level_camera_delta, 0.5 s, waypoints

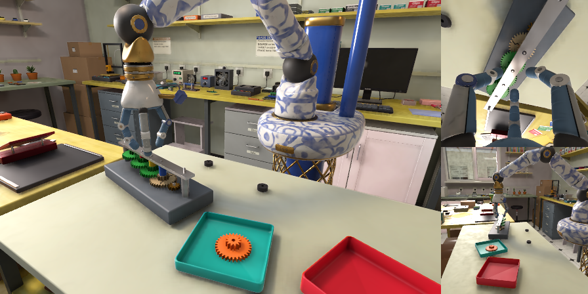R -168 208 557, 1 100 1, -70 1 -72, 46, tips 0 -31 147, 27 15 147, -26 15 146. Camera 327, 0 36 93, 100 -1 0

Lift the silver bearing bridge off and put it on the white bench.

R501523501499500501500t500500500i500499500m500500500
